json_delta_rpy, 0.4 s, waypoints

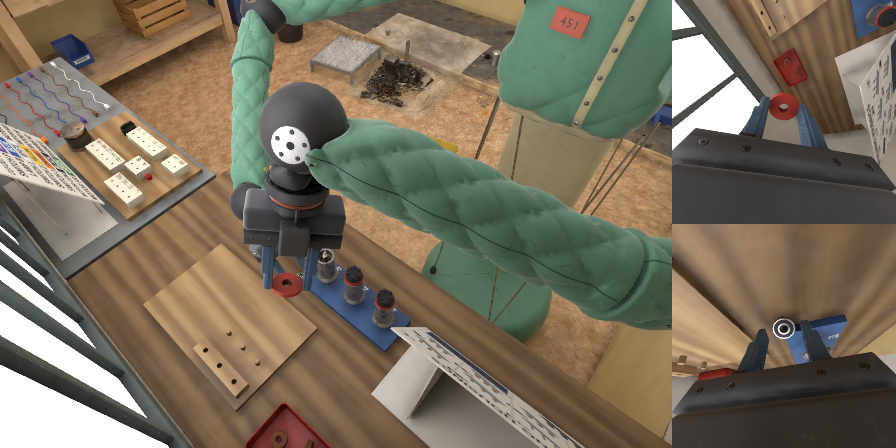R 713 -334 31, 4 52 -85, -100 7 0, 46. L 873 -132 431, 32 1 -95, -64 74 -21, 39. Base. Camera 1029 100 888, -45 -41 -79, -62 78 -5

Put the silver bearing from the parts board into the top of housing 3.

{"right": {"position": {"x": 0.7, "y": 7.2, "z": -10.9}, "rotation": {"roll": 0.4, "pitch": 0.1, "yaw": 0.0}}, "left": {"position": {"x": 0.2, "y": 0.3, "z": -0.2}, "grip": 0.01}}
